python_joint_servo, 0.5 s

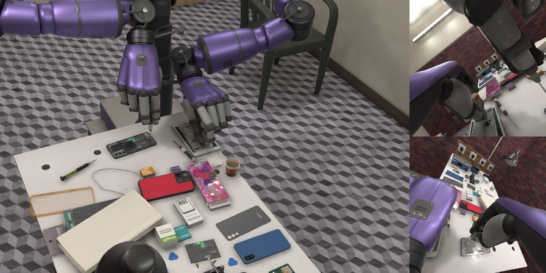R joints 91 53 -94 137 46 -97 109, 624 -308 119, 4 3 -100, 91 -42 2, 0, tips 28 73 217, 42 90 220, 10 87 218, -18 75 98, -39 73 89. L joints 78 1 -107 99 -4 -94 105, 764 -168 59, 62 -6 -78, -78 7 -62, 12, tips 29 -54 196, 30 -110 198, 11 -76 130, -17 -70 116, -37 -69 104. Torso joints 398. Camera 1810 -852 1126, -65 42 -64, 48 87 8
right.servo_j([1.580, 0.927, -1.644, 2.394, 0.797, -1.699, 1.900])
right.gripper.move(0.000)
right.move_thumb(0.028, 0.073, 0.217)
right.move_index(0.042, 0.090, 0.220)
right.move_middle(0.010, 0.087, 0.218)
right.move_ring(-0.018, 0.075, 0.098)
right.move_little(-0.039, 0.073, 0.089)
left.servo_j([1.361, 0.020, -1.859, 1.732, -0.071, -1.638, 1.825])
left.gripper.move(0.012)
left.move_thumb(0.029, -0.054, 0.196)
left.move_index(0.030, -0.110, 0.198)
left.move_middle(0.011, -0.076, 0.130)
left.move_ring(-0.017, -0.070, 0.116)
left.move_little(-0.037, -0.069, 0.104)
torso.move(0.398)

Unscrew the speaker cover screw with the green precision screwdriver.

right.servo_j([1.580, 0.917, -1.666, 2.389, 0.789, -1.697, 1.908])
right.move_thumb(0.028, 0.082, 0.214)
right.move_index(0.040, 0.084, 0.218)
right.move_middle(0.010, 0.084, 0.216)
right.move_ring(-0.018, 0.075, 0.097)
right.move_little(-0.038, 0.073, 0.089)
left.move_index(0.030, -0.109, 0.198)
left.move_ring(-0.017, -0.071, 0.116)
left.move_little(-0.037, -0.068, 0.103)
